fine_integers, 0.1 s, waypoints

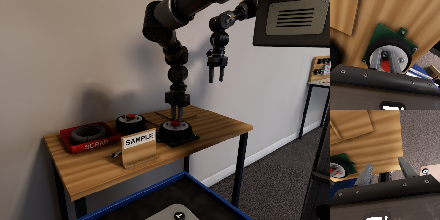R 440 -300 1066, 0 0 -100, -26 -96 0, 70. L 484 3 917, 1 0 -100, -100 -1 -1, 22. Base. Camera -46 770 1255, 59 -75 -30, -79 -62 1
43996,-29991,106614,31136,-4171,-7,7015,48356,347,91681,-22255,22133,-78,2246,0,0,0

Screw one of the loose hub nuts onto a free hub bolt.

44001,-29945,106647,31112,-4218,133,7015,48520,370,91563,-29190,11590,-50,1851,0,0,-13
